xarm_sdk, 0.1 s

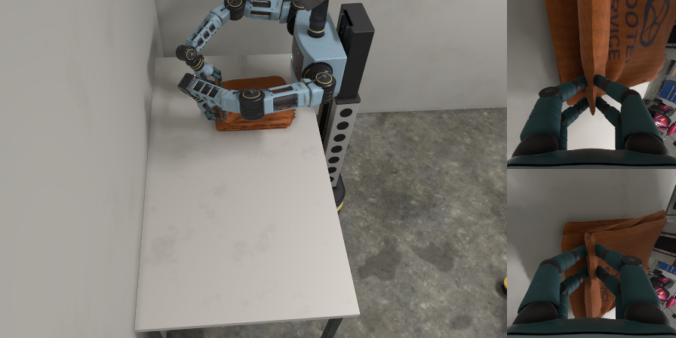R 443 -96 75, -56 0 -83, -83 0 56, 2, tips 17 -10 130, 19 8 131, -19 10 132, -19 -8 131. L 443 94 76, -56 0 -83, -83 0 56, 1, tips 20 8 131, 19 -9 131, -19 -8 130, -19 10 132. Base. Camera 527 1468 1492, -10 -60 -79, -99 13 3
right.set_servo_cartesian([443.0, -96.0, 75.3, 145.9, -0.1, -90.0])
right.set_gripper_position(14)
right.move_thumb(17.4, -9.8, 130.0)
right.move_index(18.6, 8.2, 131.5)
right.move_middle(-18.6, 9.9, 131.7)
right.move_ring(-18.6, -8.2, 130.6)
left.set_servo_cartesian([442.9, 94.5, 75.9, 146.1, 0.0, -89.8])
left.set_gripper_position(10)
left.move_thumb(19.6, 8.4, 131.4)
left.move_index(18.6, -9.1, 130.7)
left.move_middle(-18.6, -8.4, 130.1)
left.move_ring(-18.6, 10.2, 131.8)
base.move(0.0, 0.0, 0.0)

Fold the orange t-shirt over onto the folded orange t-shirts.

right.set_servo_cartesian([450.0, -96.3, 65.0, 142.9, 0.1, -90.0])
right.set_gripper_position(0)
right.move_thumb(19.1, 16.7, 114.0)
right.move_index(18.6, -31.6, 100.4)
right.move_middle(-18.6, -29.4, 101.8)
right.move_ring(-18.6, 29.7, 101.6)
left.set_servo_cartesian([449.8, 93.9, 64.6, 142.5, -0.2, -90.3])
left.set_gripper_position(0)
left.move_thumb(18.9, -20.4, 112.8)
left.move_index(18.6, 30.9, 100.5)
left.move_middle(-18.6, 29.1, 101.4)
left.move_ring(-18.6, -29.7, 101.0)
base.move(0.1, 0.0, 0.0)
